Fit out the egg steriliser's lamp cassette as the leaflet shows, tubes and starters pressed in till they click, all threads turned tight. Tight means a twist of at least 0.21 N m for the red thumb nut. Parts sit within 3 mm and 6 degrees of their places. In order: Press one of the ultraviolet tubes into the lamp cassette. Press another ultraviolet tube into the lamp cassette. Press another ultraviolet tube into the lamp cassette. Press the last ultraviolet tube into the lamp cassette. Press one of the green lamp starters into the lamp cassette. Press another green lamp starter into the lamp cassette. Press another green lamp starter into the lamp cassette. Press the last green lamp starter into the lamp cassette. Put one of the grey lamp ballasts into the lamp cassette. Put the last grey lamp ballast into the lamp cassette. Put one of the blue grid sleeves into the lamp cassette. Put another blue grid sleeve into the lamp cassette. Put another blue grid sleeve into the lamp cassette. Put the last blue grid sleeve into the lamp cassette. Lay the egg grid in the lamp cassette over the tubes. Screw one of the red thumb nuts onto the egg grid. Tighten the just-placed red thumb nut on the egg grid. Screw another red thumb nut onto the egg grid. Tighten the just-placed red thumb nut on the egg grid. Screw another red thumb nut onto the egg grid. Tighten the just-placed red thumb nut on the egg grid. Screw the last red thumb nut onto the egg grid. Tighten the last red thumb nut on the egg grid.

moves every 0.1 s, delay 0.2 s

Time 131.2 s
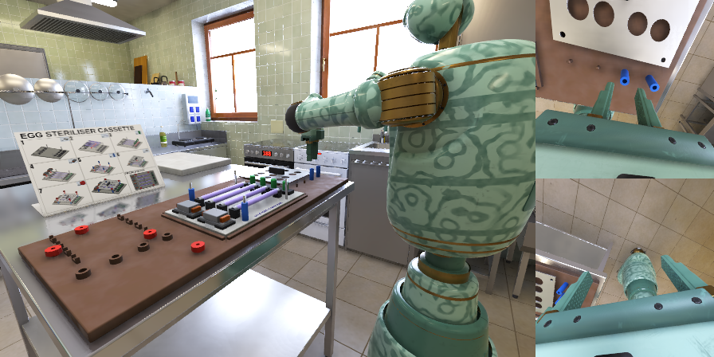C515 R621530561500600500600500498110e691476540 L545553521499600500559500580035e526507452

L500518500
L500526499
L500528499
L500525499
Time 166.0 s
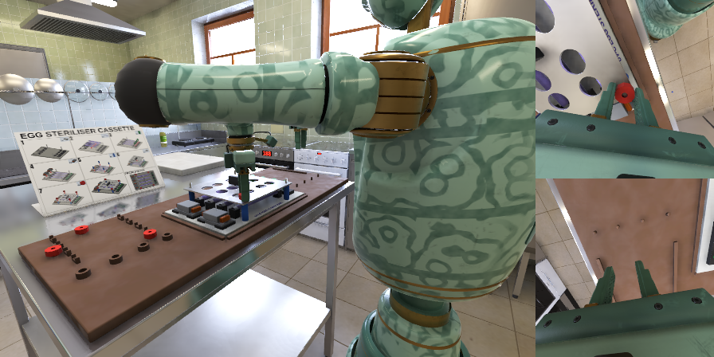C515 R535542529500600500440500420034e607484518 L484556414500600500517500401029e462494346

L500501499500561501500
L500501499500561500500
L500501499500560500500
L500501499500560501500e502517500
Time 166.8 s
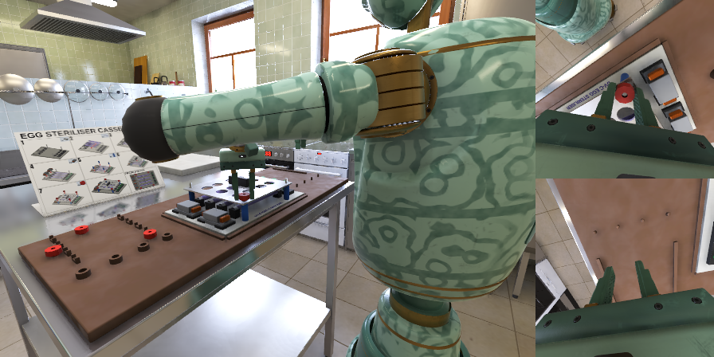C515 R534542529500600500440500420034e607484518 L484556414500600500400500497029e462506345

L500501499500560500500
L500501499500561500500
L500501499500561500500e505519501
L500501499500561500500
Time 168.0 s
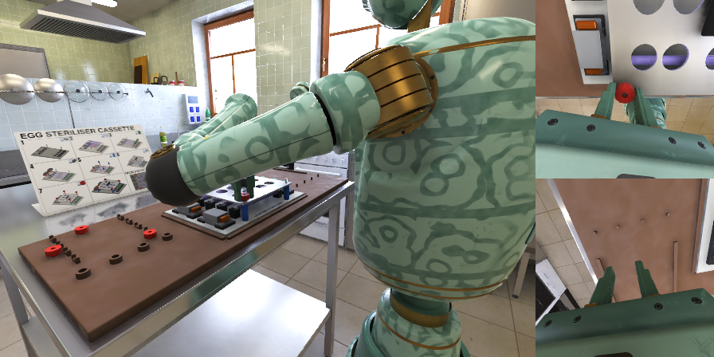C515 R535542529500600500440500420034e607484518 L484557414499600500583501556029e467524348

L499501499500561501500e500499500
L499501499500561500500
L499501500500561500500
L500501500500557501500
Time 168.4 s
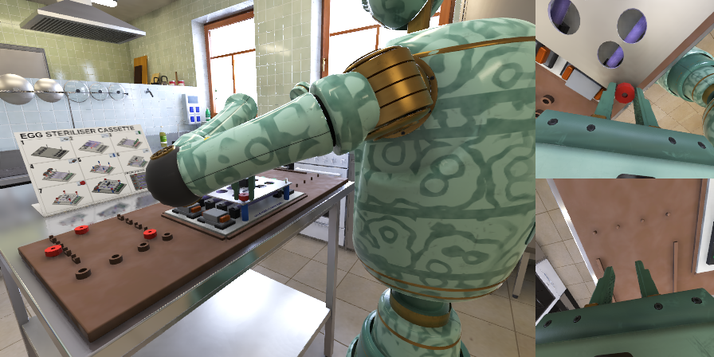C515 R535542529500600500440500420034e607484518 L484557414499600500596501473029e467524347

L500501500500536501500
L500500500500515500500
hold
hold
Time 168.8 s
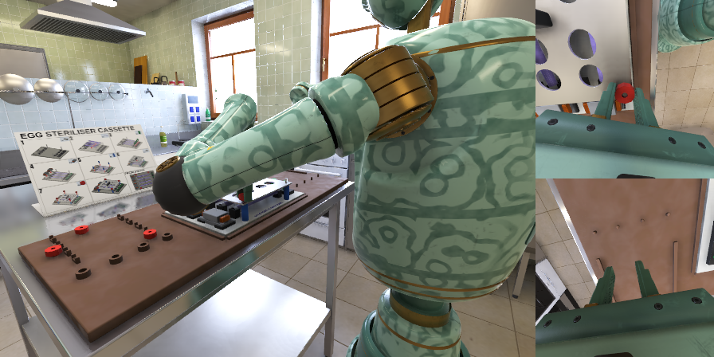C515 R534542528500600500440500420034e607484518 L484557414499600500554500416029e468528349

L499500499500476500510
L499500499500452500508
L500500499500441500500
L501499500500440500500e494484497
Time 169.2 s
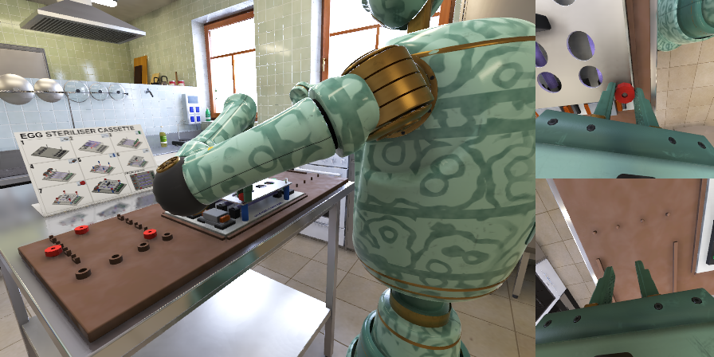C515 R534542528500600500440500420034e607484518 L484557414499600500561500421038e468527348

L500498500500440500500
L500499499500440500500
L500499499500440501500
L501499500501441500500e496485498
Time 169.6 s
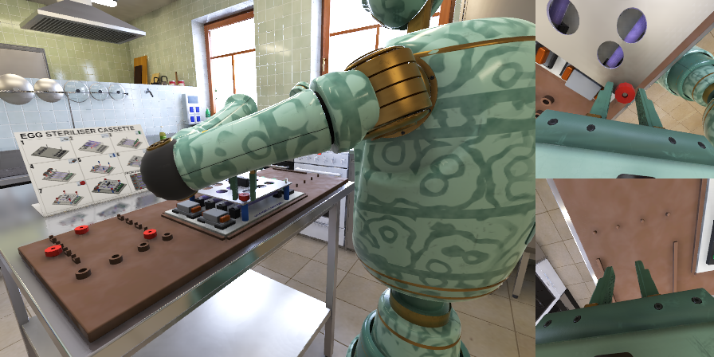C515 R534542529500600500440500420034e607484518 L483557414500600500600500505037e465518346

L500499500501440500500
L501499500500440500500
L500499500500441500500
L500499500500441500500
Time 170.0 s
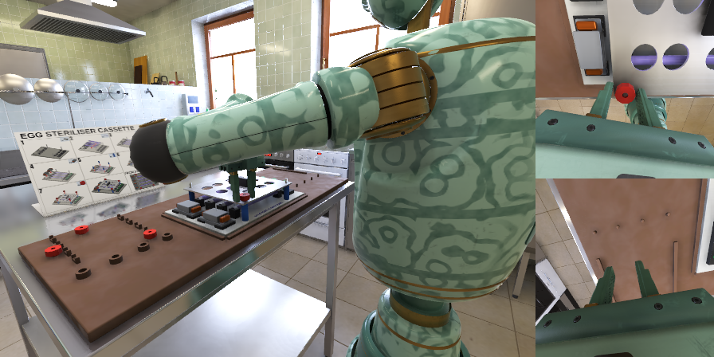C515 R534542528500600500440500420034e607484518 L484557414499600500570500572037e463513345

L500499499500440500500e498487499
L500499499500440500500
L501499499500441500500
L501499500500440500500
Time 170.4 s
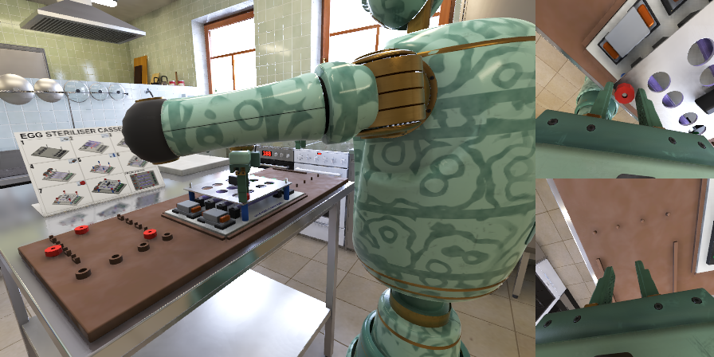C515 R534542528500600500440500420034e607484518 L483556414499600500491500600037e462506345

L501499500501440500500
L500499500501441500500
L500499499500441499500
L500499500500441499500
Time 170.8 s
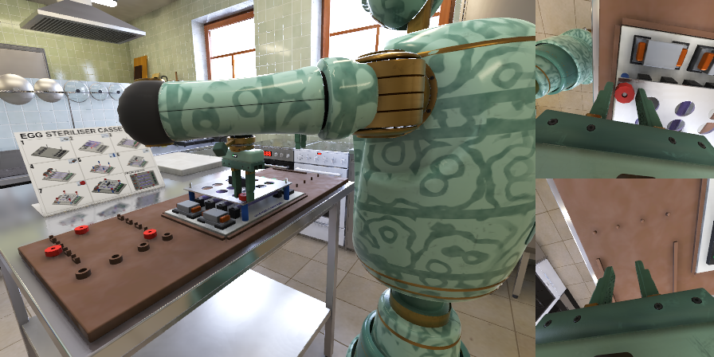C515 R534542529500600500440500420034e607484518 L484556414499600500413499550037e462498345

L501499500500441500500
L501499500500444500500e500489500
L501499499500464500500
L500499499500485500500
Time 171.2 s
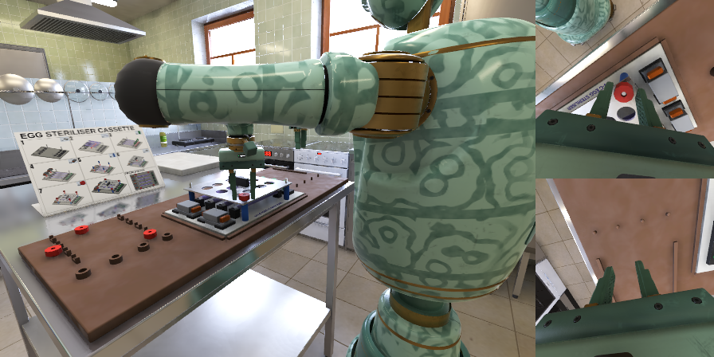C515 R534542528500600500440500420034e607484518 L484556414499600500403499478037e462493346

hold
hold
L500501500500525500483
L500501500500550500500
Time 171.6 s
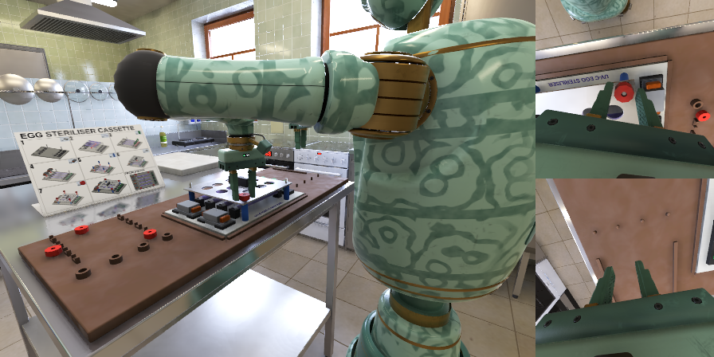C515 R534542528500600500440500420034e607484518 L484556414499600500415499447037e462491346

L500501500500561500500
L500500500500561500500
L501500500500561500500
L500499500500561500500
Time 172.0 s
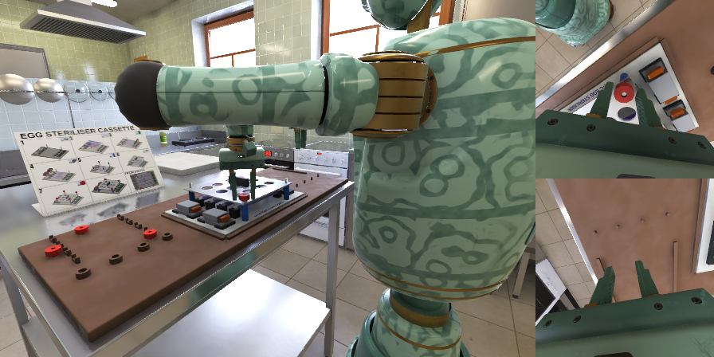C515 R534542528500600500440500420034e607484518 L484556414499600500400499501037e462495346

L500499500500561500500
L500499500501560500500
L500499500500560500500e501518498
L500499500500560500500
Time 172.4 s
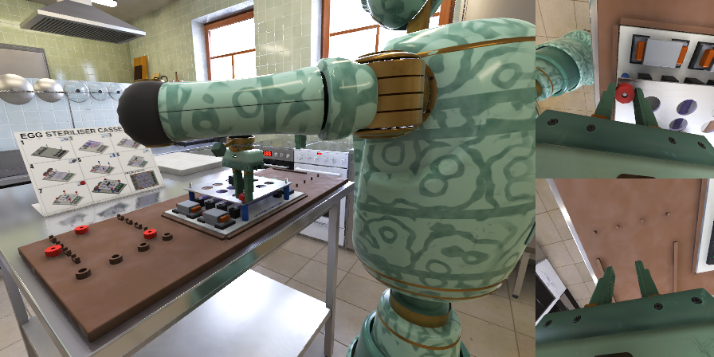C515 R534542529500600500440500420034e607484518 L484556414500600500436500577029e462501346

L500499500501561500500
L500499500501561500500
L500499499501561500500
L500499499501561500500e504518500
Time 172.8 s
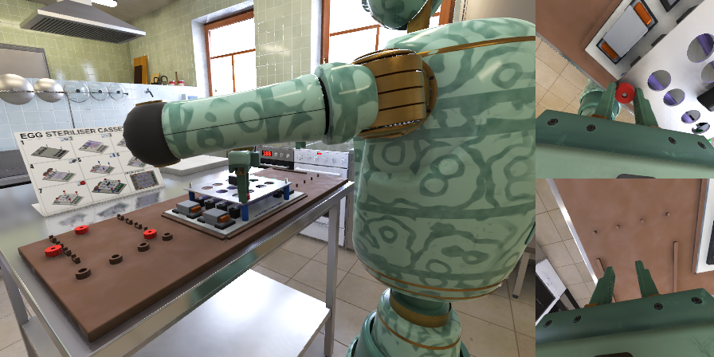C515 R534542529500600500440500420034e607484518 L484557414500600500518500598029e462508346

L500499499501561500500
L500499499501560500500
L500499499500561500500
L500499499500561500500e505518502
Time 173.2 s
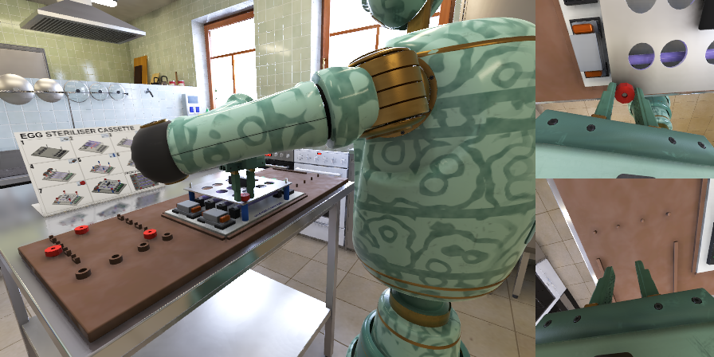C515 R534542529500600500439500420034e607484518 L484557414499600500587501550029e464515346

L500499499500561500500
L499499499500561500500
L499499499500561500500e508520504
L499499499500556500500
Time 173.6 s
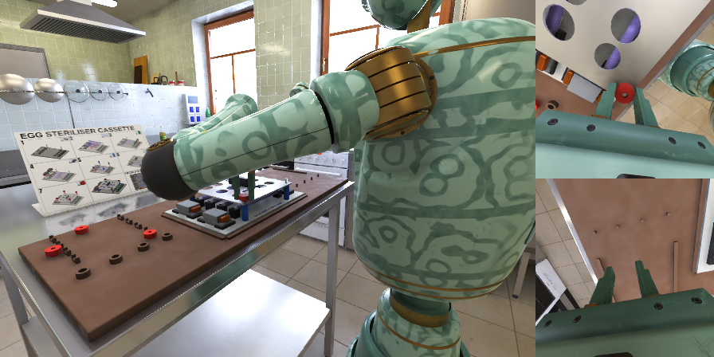C515 R534542529500600500440500420034e607484518 L484557414499600500594501465029e466522347

L499499499500536500500
L499499499500514500500
hold
L499499499500500500500
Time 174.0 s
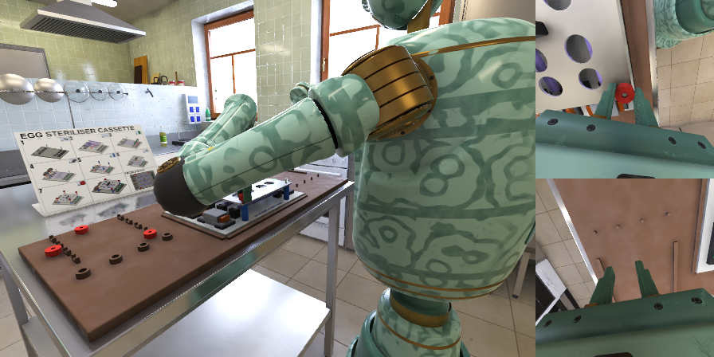C515 R535542529500600500440500420034e607484518 L484557414499600500546500411029e469528349

hold
L500500499
hold
hold
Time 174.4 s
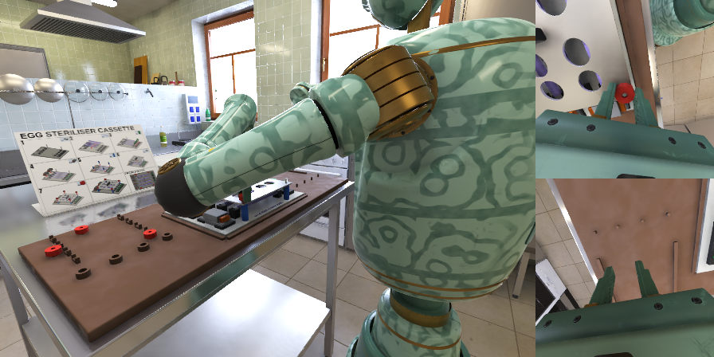C515 R534542529500600500440500420034e607484518 L484557414499600500543500410029e469529349

hold
L500500499500500500500
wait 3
L500500500500495500510
L500499499500475500508
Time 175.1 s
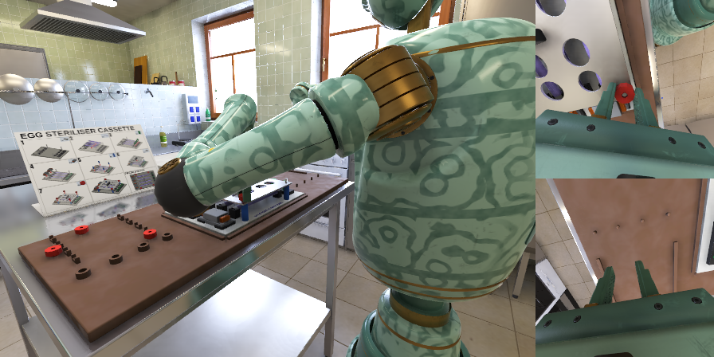C515 R534542529500600500440500420034e607484518 L484557414499600500542500409029e469529349

L500499499500454500500
L500499499500443500500e493484495
L500499500501441500500
L501499500501440500500
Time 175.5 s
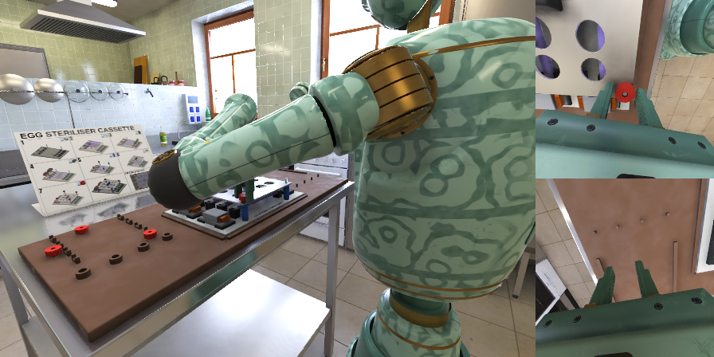C515 R534542528500600500440500420034e607484518 L483557414499600500577500436037e467525348

L500500500500440500500
L500500499500440500500e495484498
L501499499500441500500
L501499500500441500500
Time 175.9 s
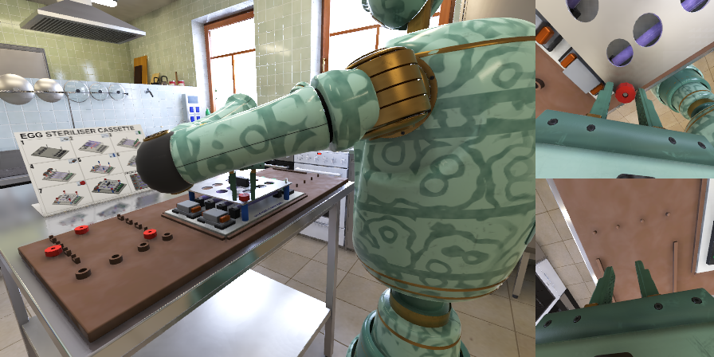C515 R534542528500600501440500420034e607484518 L483557414499600500599501516037e465518346

L500499500500441500500
L500499500501440500500
L500499499501440500500e498487498
L501500499500441499500
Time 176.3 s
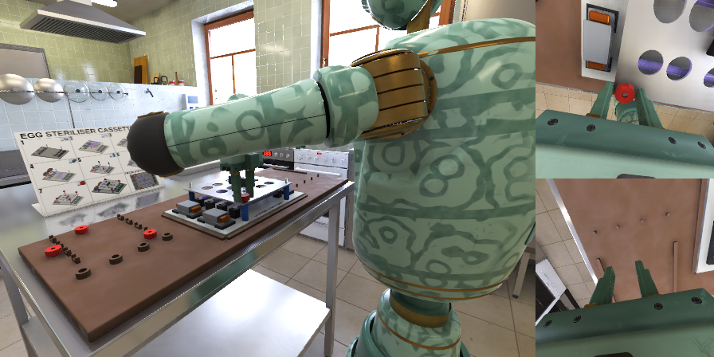C515 R534542529500600500440500420034e607484518 L483557414499600500553501585037e463511346

L501500500500441499500
L500499500500440500500
L500499500500440500500
L500499499500440500500
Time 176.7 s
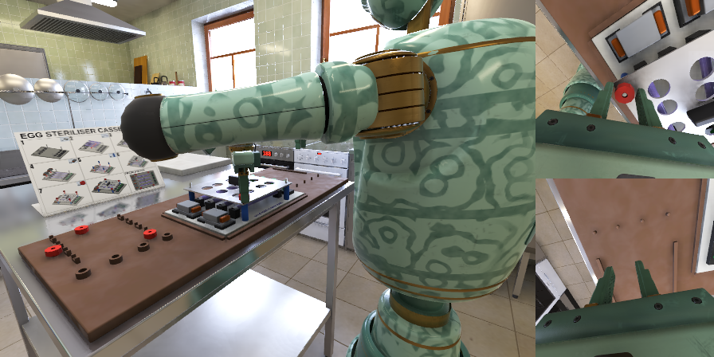C515 R534542529500600500440500420034e607484518 L484557414500600500460500592037e462503345

L500499499500440500500
L501499500500441500500
L501500500500440499500e500489501
L501500500500441499500
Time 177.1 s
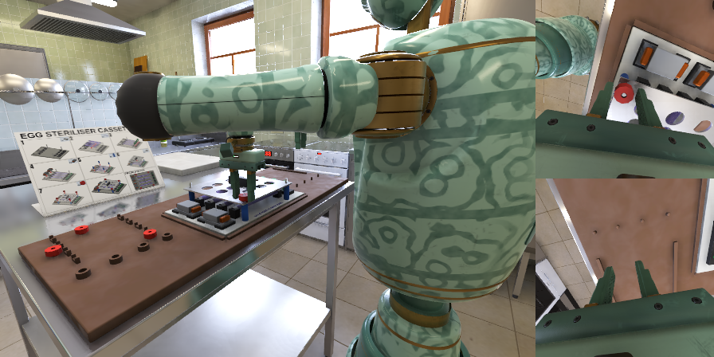C515 R534542528500600500440500420034e607484518 L484556414499600500404499530037e462496346

L500499499500445500500
L500499500500464500500
hold
L500500500500498500500
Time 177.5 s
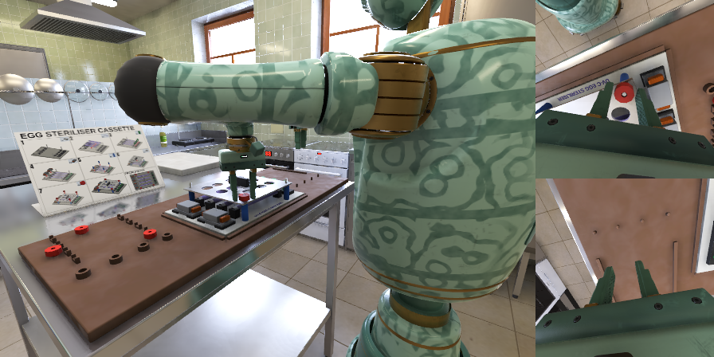C515 R534542528500600500440500420034e607484518 L484556414499600500408499462037e462493346

hold
hold
L501499499500524500483
L501499499500548500500
L500499499500559500500
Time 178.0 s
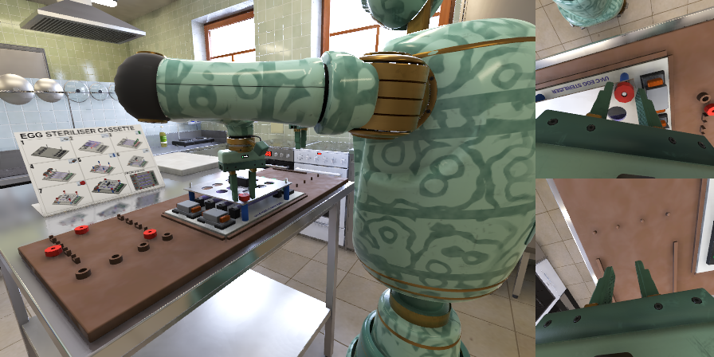C515 R534542528500600500440500420034e607484518 L484557414500600500409500459032e462492346

L500499499500559500500
L500499499500560500500
L500499499500560500500
L500499499500559500500e501518499
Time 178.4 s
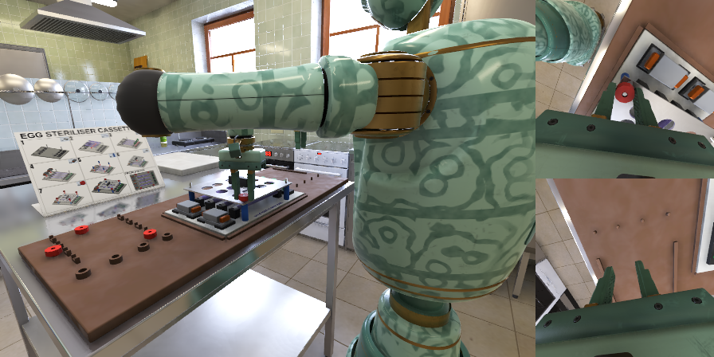C515 R534542529500600500439500420034e607484518 L484557414500600500408500540029e462497346

L500499499500559500500
L500499499500560500500
L500499499500560500500
L500499499500560500500
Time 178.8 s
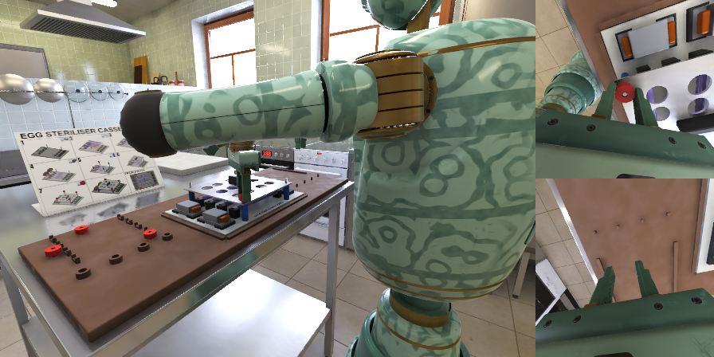C515 R534542529500600500439500420034e607484518 L484557414500600500470500595029e462504345

L500499499500560500500
L500499499500560500500
L500499500500560500500e504518501
L500499500500560500500
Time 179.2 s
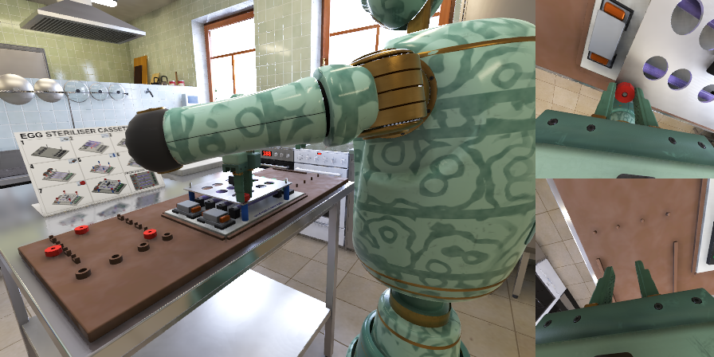C515 R534542529500600500440500420034e607484518 L484557414500600500561500579029e463511346

L500499500500559500500
L500499500500559500500
L500499500500559500500
L500499500500560500500e506520503
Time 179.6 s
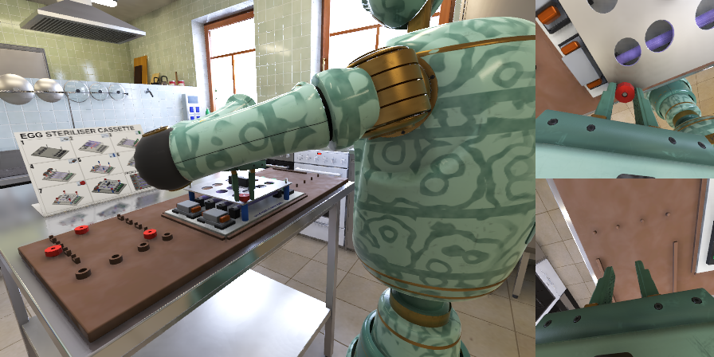C515 R534542528500600500440500420034e607484518 L484557414499600500599501516029e464517346

L500499500500560500500
L500499500500559500500
L500499500500556500500
L500499500500536500500
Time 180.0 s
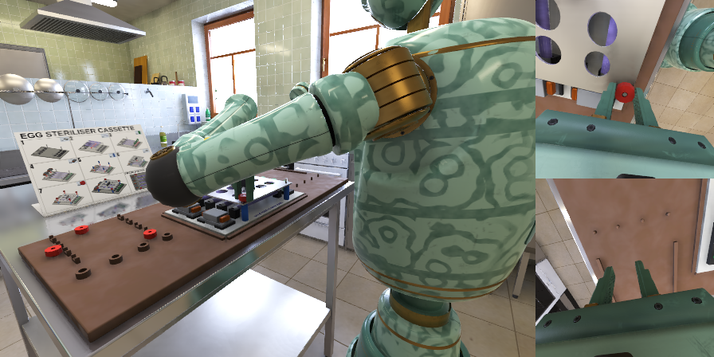C515 R534542529500600500440500420034e607484518 L484557414499600500577500436029e467524348

hold
L500499499500502500500
hold
hold
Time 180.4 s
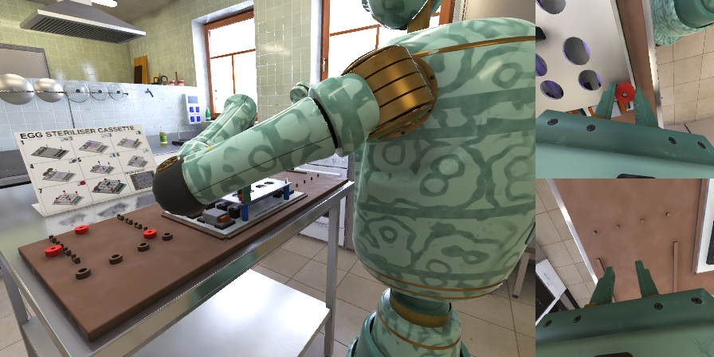C515 R534542528500600500440500420034e607484518 L483557414499600500543500410029e468528348

L501499499500475500510e498495499
L501499499500450500508
L500499500500439500500
L500499500501438500500
L500499500501438500500e494484496
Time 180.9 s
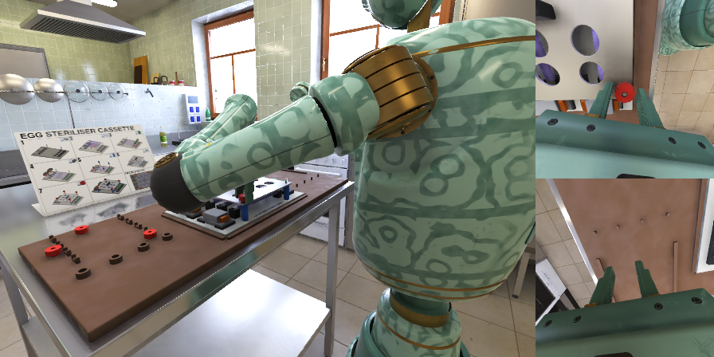C515 R534542528500600500440500420034e607484518 L484557414499600500571500429037e467525348

L501499499500438500500
L501500499500438499500
L500499500501438500500
L500499500501438500500
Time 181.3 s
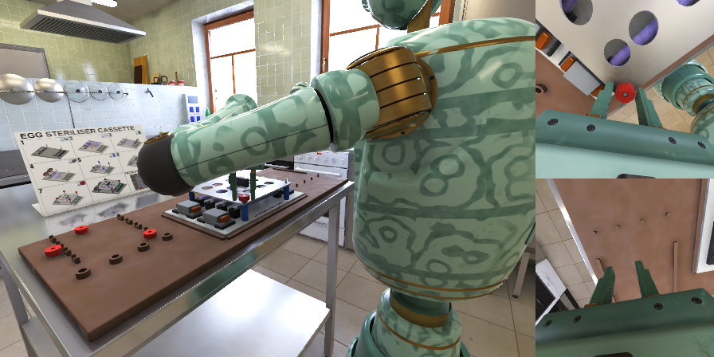C515 R534542528500600500440500420034e607484518 L484557414499600500599501511037e465518346

L501499500500439500500e497486499
L501500499500438500500
L500500500500438500500
L500499500500438499500
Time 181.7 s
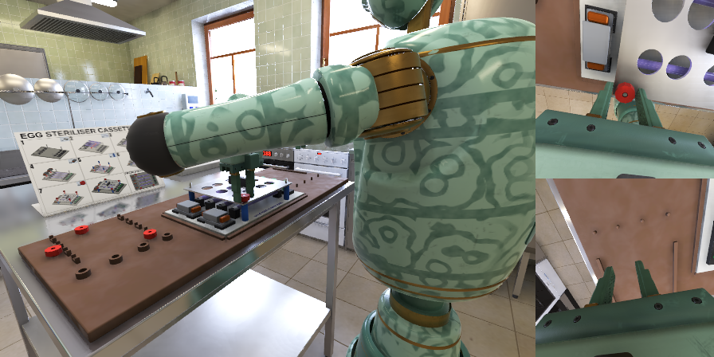C515 R534542528500600501440500420034e607484518 L484557414499600500554500584037e463510345

L500499500500438499500
L500499499500439500500
L500499499500438500500
L501499499500438500500
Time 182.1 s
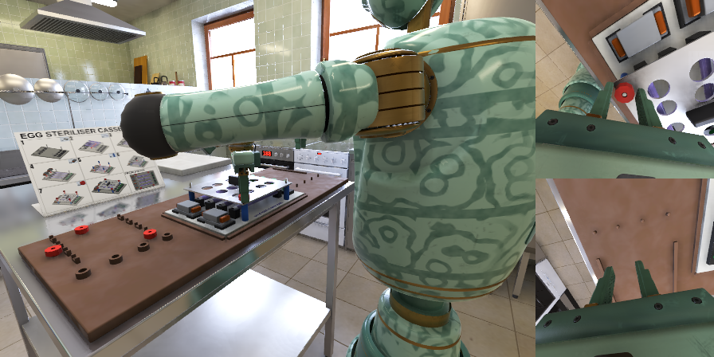C515 R534542528500600500440500420034e607484518 L484557414500600500459500591037e462502345

L501499500500438500500e499488500
L501500500500438500500
L501500500500438500500
L500499500500438500500
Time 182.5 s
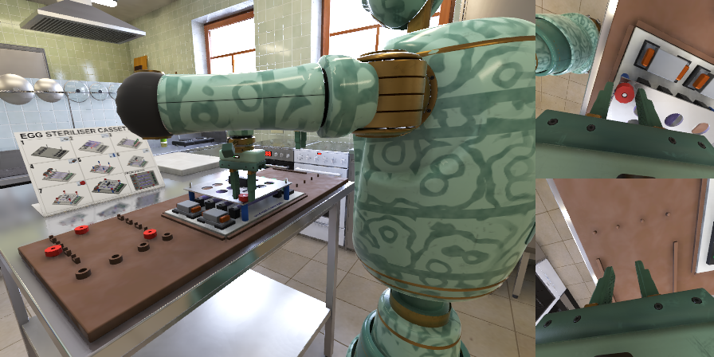C515 R534542528500600500440500420034e607484518 L484557414499600500407499536037e462497346

L500499499500438500500
L500499499500439500500
L500499500501443500500
L500500500501463500500
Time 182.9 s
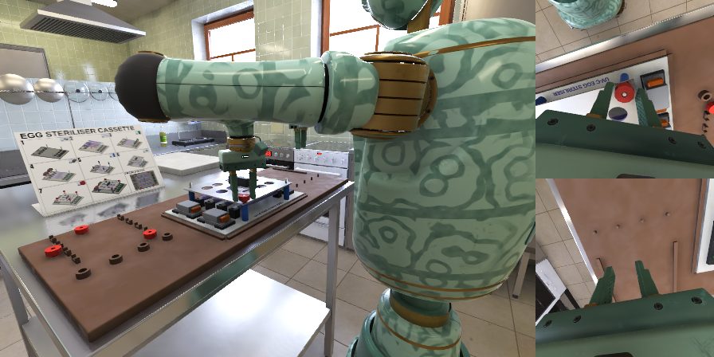C515 R534542528500600501440500420034e607484518 L484557414499600500414499450037e462491346

L501500500500485499500
hold
L500499500500500500500
hold
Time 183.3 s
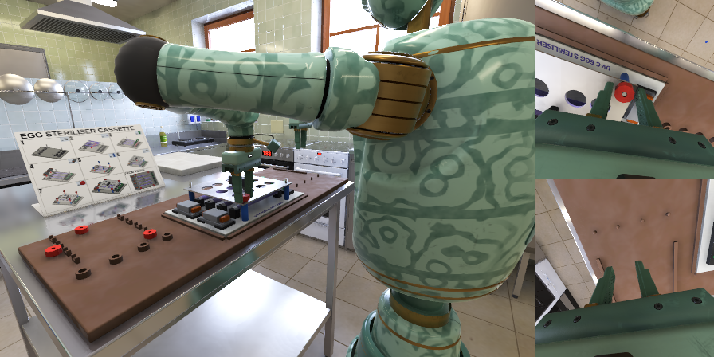C515 R534542528500600500440500420034e607484518 L484557414500600500453500412037e462487347

L500499499500504500463
L500500499500523500500
L500500499500544500500
L500500499500555501500
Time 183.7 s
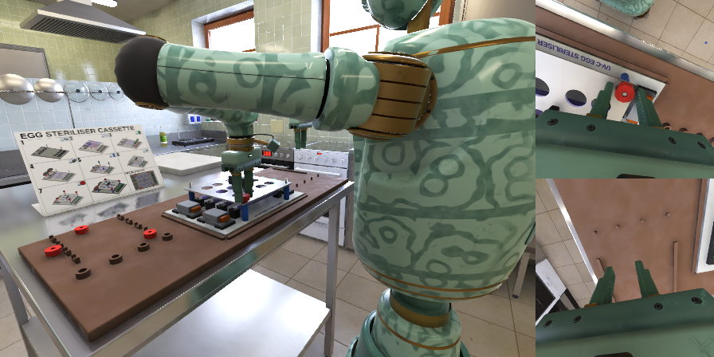C515 R534542528500600500440500420034e607484518 L484557414500600500451500413035e462487347

L500500499500557501500
L500500499500557500500
L500500499500557500500e500518499
L500500499500558500500
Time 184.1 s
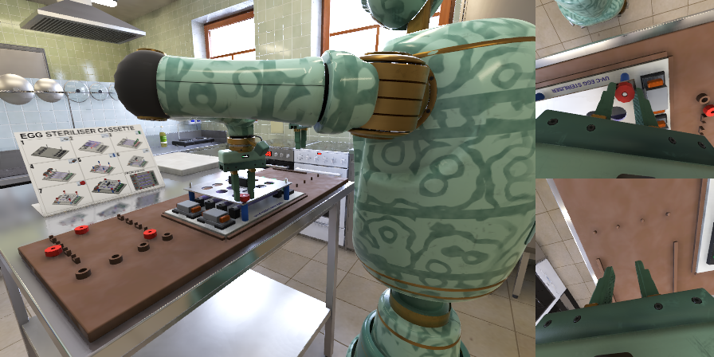C515 R534542529500600500440500420034e607484518 L484557414500600500406500465029e462492346

L500500499500557501500
L500500499500557501500
L500500499500557501500
L500500499500558501500
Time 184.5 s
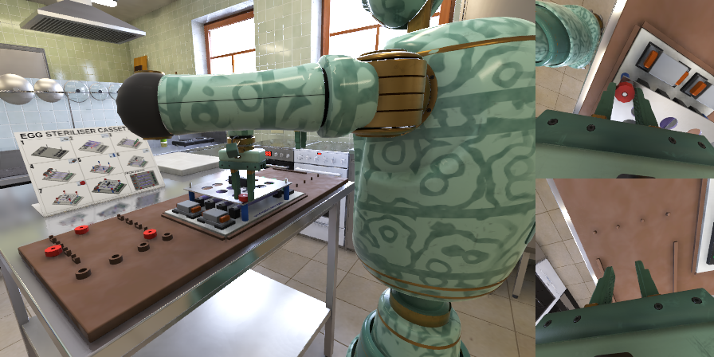C515 R534542529500600500439500420034e607484518 L484557414500600500411500545029e462498345

L500500499500557501500
L500500499500558501500
L499500499500556501500e502517500
L499500499500548500500
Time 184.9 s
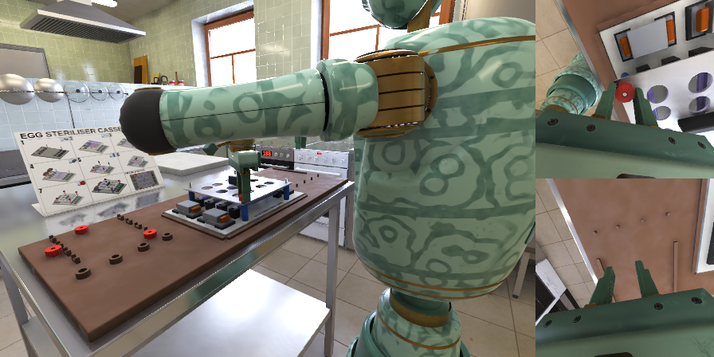C515 R534542529500600500440500420034e607484518 L484557414500600500482500598029e462505345

L500500499500539500500
L500500500500535500500
L500500500500534500500
L500500500500534500500
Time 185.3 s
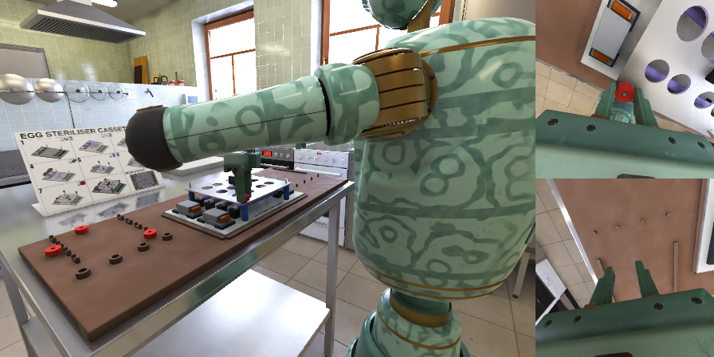C515 R535542529500600500440500420034e607484518 L484557414499600500540500592029e463509345

L500500500500534500500
L500500500500534500500
L500500500500534500500
L500500500500534500500
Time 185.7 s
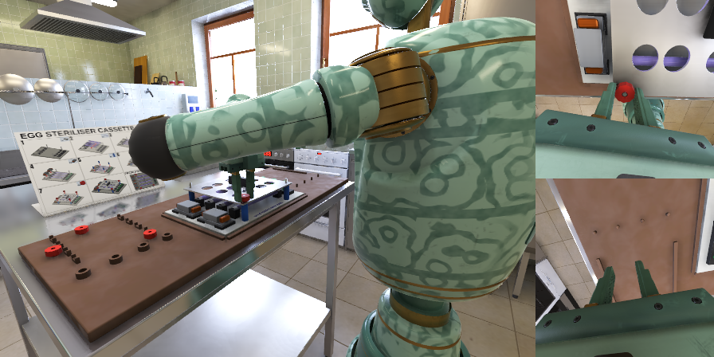C515 R534542528500600500440500420034e607484518 L484557414499600500579501562029e463513346

L500500500500534500500e503513501
L500500500500534500500
L500500500500532501500
L500500499500493500500
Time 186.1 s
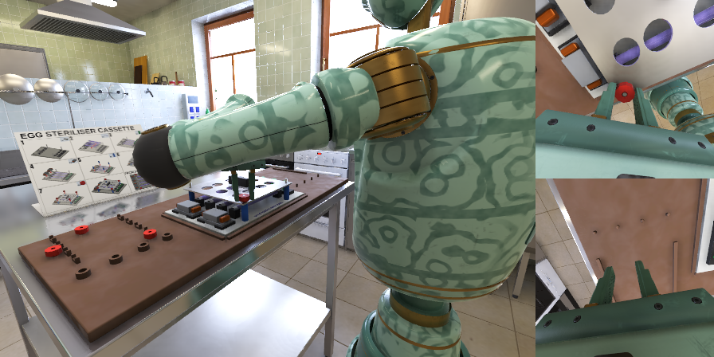C515 R534542528500600500440500420034e607484518 L484557414500600500598500518029e464517346

hold
hold
hold
hold
